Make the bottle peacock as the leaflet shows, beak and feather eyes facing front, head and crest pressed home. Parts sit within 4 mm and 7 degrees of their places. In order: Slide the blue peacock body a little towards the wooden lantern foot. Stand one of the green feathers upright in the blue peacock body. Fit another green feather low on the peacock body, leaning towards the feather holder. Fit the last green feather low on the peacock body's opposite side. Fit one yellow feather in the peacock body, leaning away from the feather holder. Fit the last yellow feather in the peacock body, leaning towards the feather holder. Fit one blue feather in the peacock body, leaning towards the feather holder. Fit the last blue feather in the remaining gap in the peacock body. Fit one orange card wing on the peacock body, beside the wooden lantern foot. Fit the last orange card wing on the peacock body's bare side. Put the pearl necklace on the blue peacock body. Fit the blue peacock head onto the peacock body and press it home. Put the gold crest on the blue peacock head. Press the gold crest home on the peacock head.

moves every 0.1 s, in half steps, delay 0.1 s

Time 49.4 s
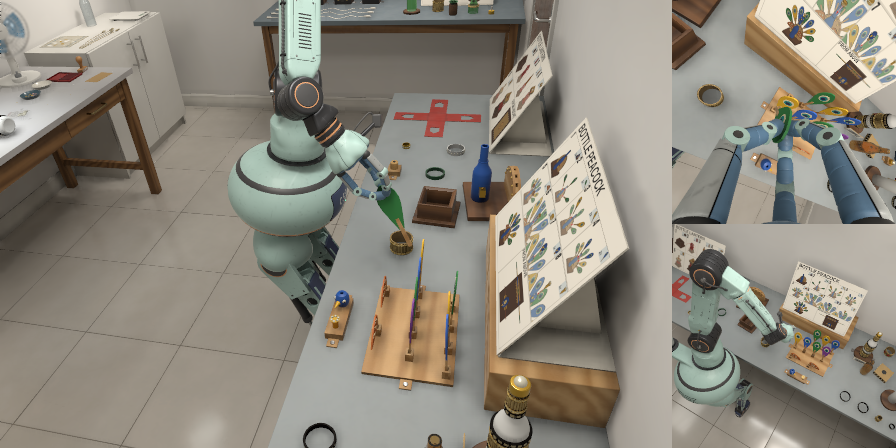C536 R515652488559579483486490402000t500492646i506505645m495505646e479540557

R562486552491468518500
R564488554492466516500
R566490552492468516500
R568492554494466516500
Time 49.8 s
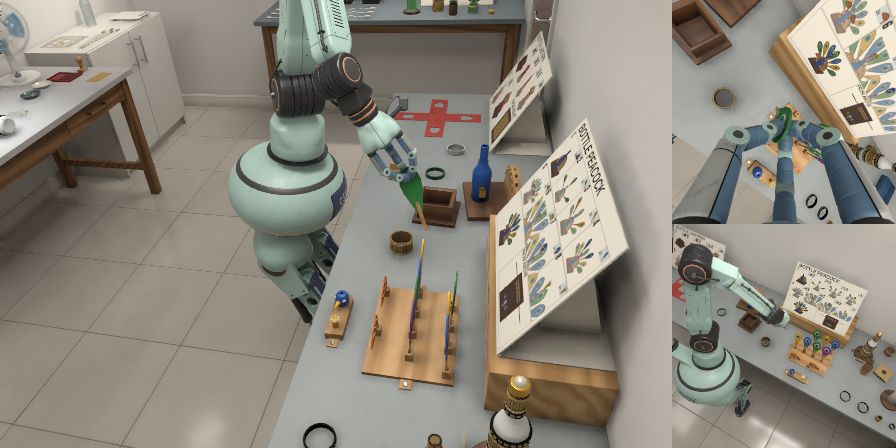C536 R530650500550586491514482403000t500492646i506505645m495505646e479538569

R568492554494466516500
R568494552496466514500
R570494554496466514500
R570496554496464514500
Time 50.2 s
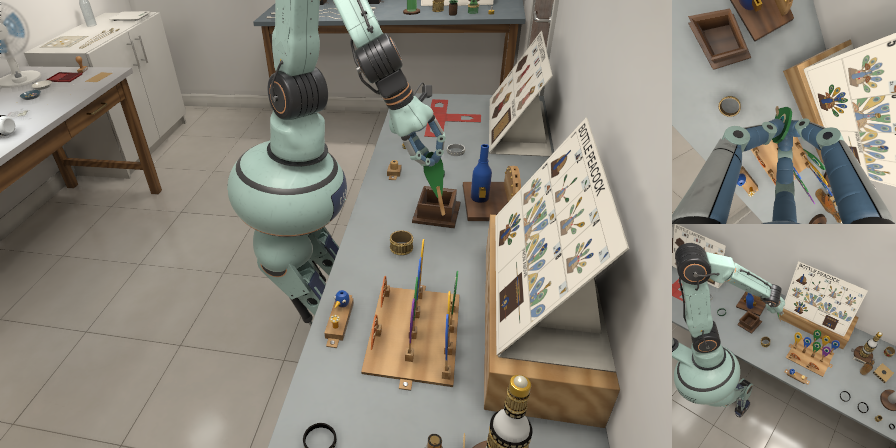C536 R544648511542591498537481409000t500492646i506505645m495505646e479538571

R572496554498464512500
R572496552500464510500
R572498554500464510500
R570498554500464510500
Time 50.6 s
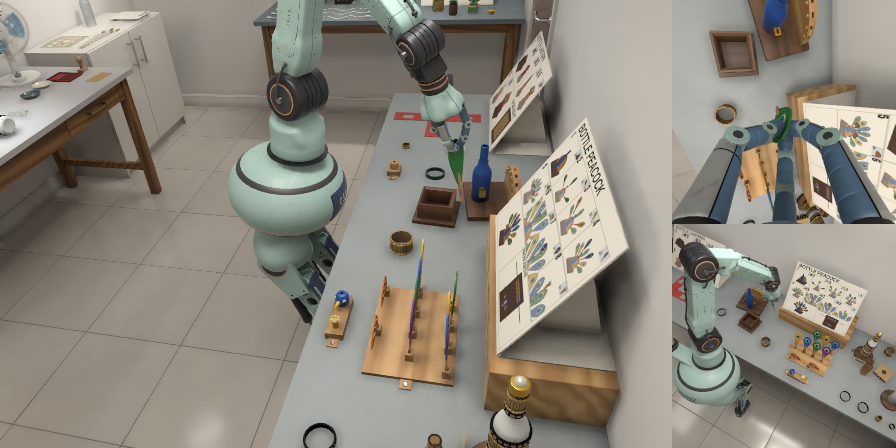C536 R559648523532595506562484423000t500492646i506505645m495505646e484539568

R568500552500464510500
R568500552502464510500
R568502552504464508500
R566502550504464506500
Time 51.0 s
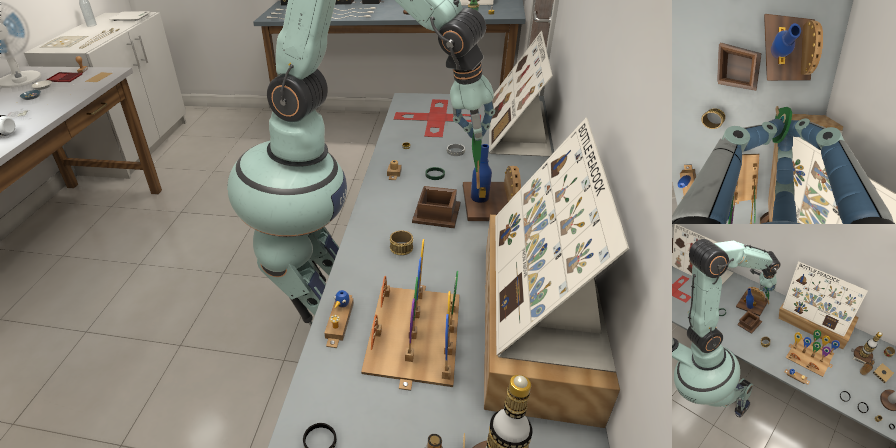C536 R576648536520597514583490446000t500492646i506505645m495505646e496543563

R565502548504462506500
R563504548506462506500
R561504548508464506500
R566504552508466504500
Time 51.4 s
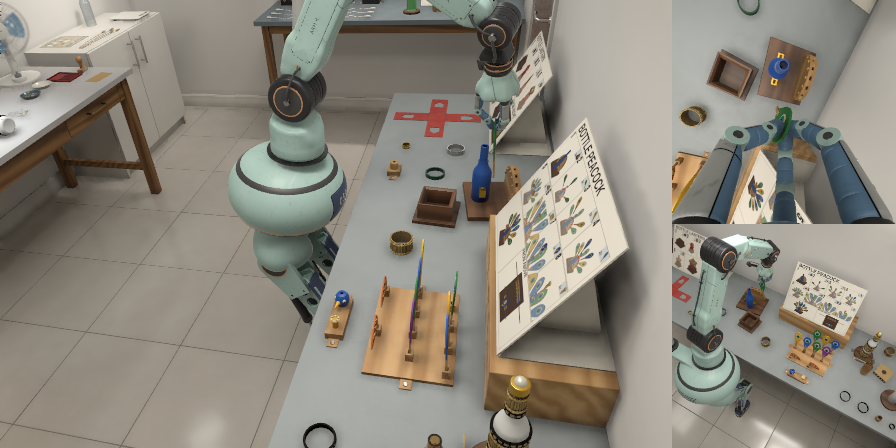C536 R588649546511597521595496468000t500492646i506505645m495505646e506547561

R572506558506468502500
R572508556504478502500
R564506550504490500500
R549504538
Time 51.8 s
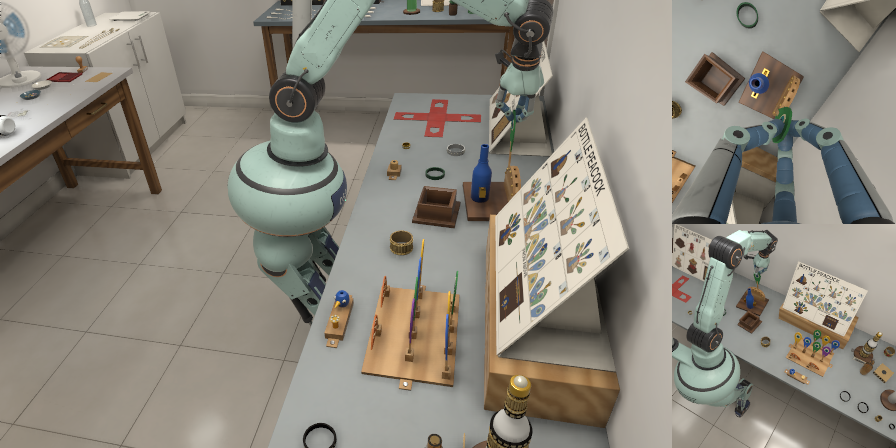C536 R603650558504597526599500487000t500492646i506505645m495505646e520555561

R529504525502498498500
R516502512
R506500504500500500500
hold
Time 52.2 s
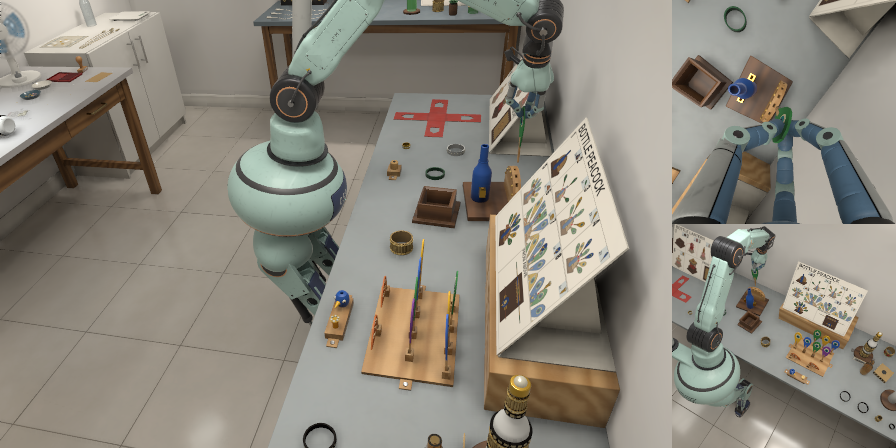C536 R609651563504596527599499488000t500492646i506505645m495505646e526559562

hold
R498504498502502502500
R496506498502504506500
R498512498
R500516500
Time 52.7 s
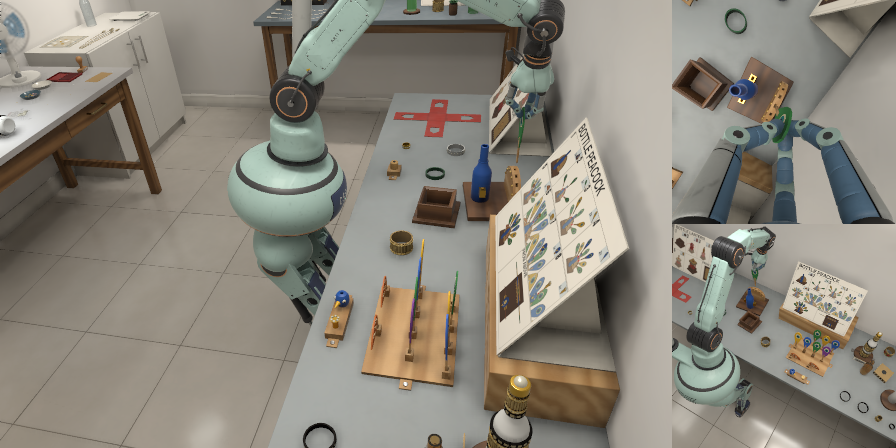C536 R608651562502596527599502487000t500492646i506505645m495505646e527560562

R500520500
R500520500
R500520500
R500518500
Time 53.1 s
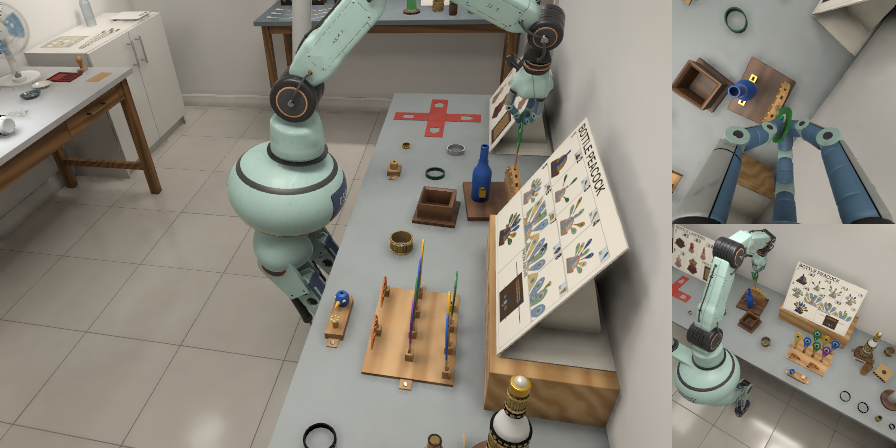C536 R608655562501596527599502486000t500492646i506505645m495505646e528561562

R500522500
R500526500
R500526500
R500520500
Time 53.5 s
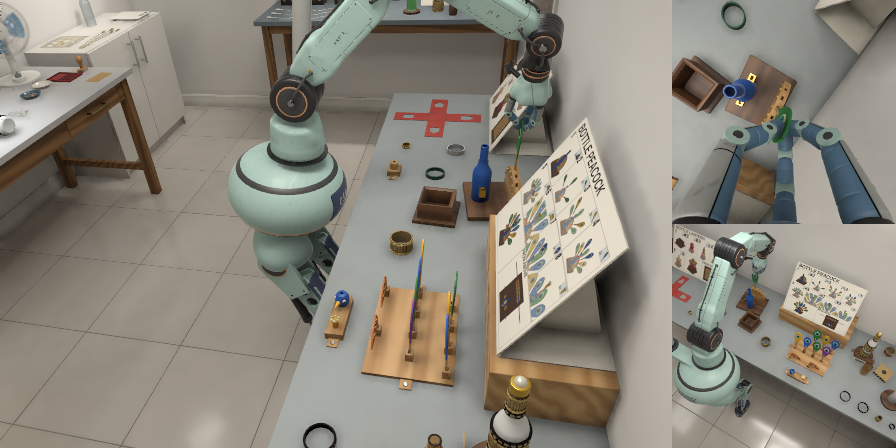C536 R608660562501596527599502486000t500492646i506505645m495505646e530563561

R500514500
R500510500
hold
R500502502
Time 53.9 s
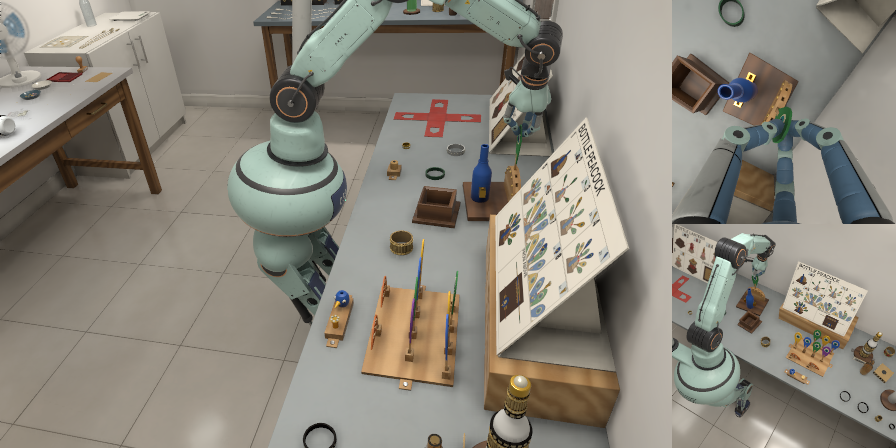C536 R608663562502596527599502486000t500492646i506505645m495505646e531564561

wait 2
Rt500516490i482488486m518488486
Rt500506497i493496496m506496496
Rt500499500i501500500m499500500
Rt500497500i503501500m497501500
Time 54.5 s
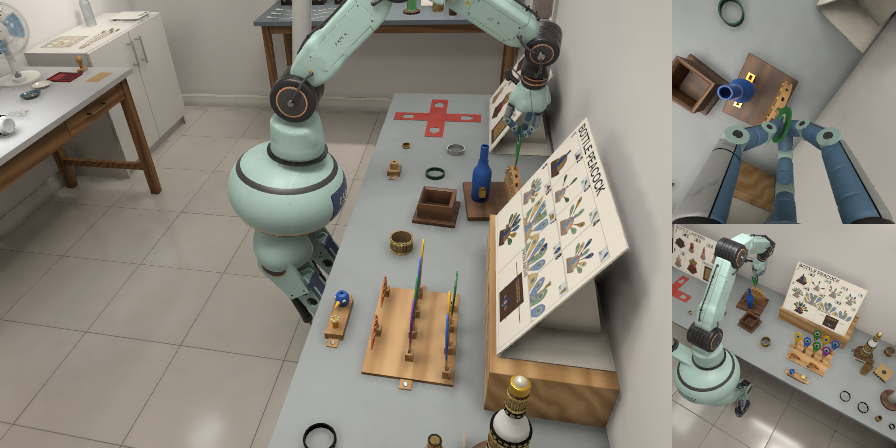C536 R608663562502596527599502486001t500491647i506505646m495505646e531564561

Rt500495500i504502500m496502500
Rt500493499i506503500m493503500
Ri506502501m493503501
Rt500497500
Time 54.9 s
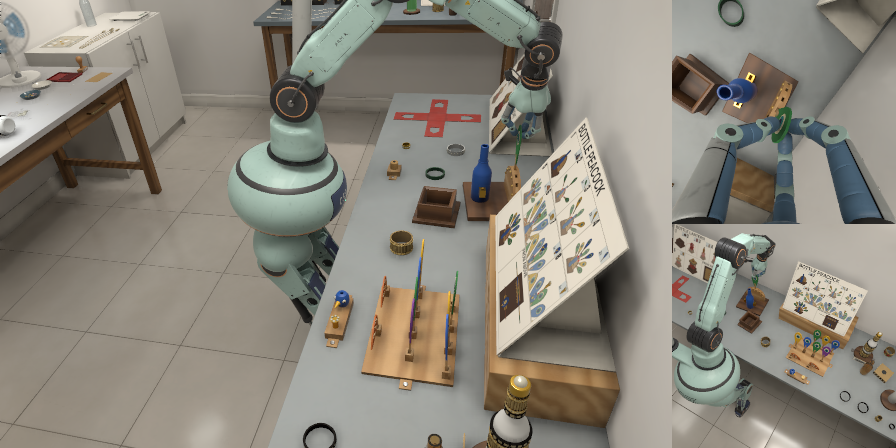C536 R608664562501596527599502486013t500484646i511508646m489508646e531564561

R500498498t500495500i507503500m493503500
R502488494t500494500i507504500m493503500
R504476492
R504470488
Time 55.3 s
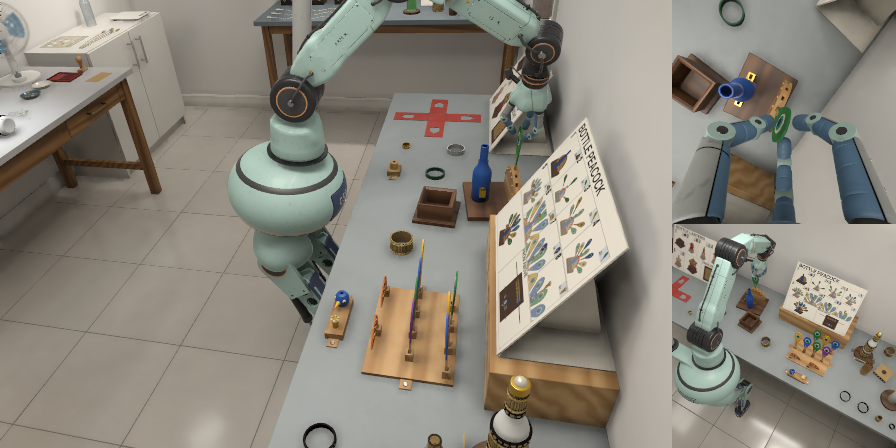C536 R608662562501596527599502486027t500478646i518511646m482511646e531564561

R500470484498500500500
R497476480494502502500
R495482478490502504500
R491488474484500504500
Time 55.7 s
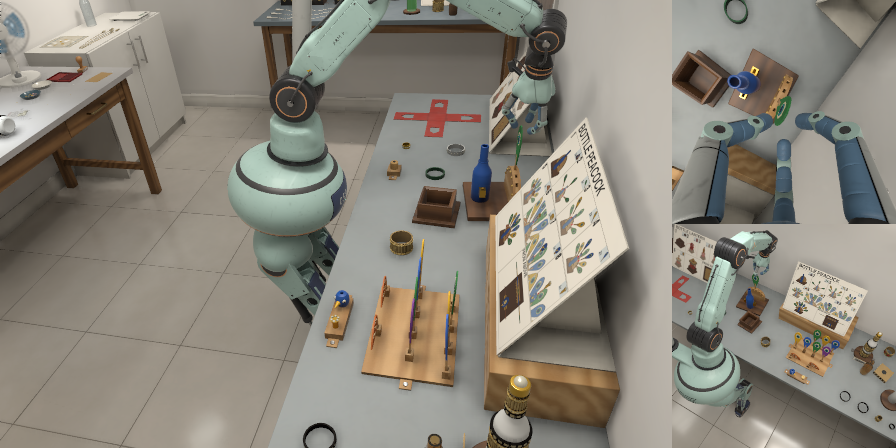C536 R608656558501597525599503485031t500477646i520512646m480512647e529562561

R487492470478500505500
R479496461472502507500
R472498451466502507500
R468502445464502507500
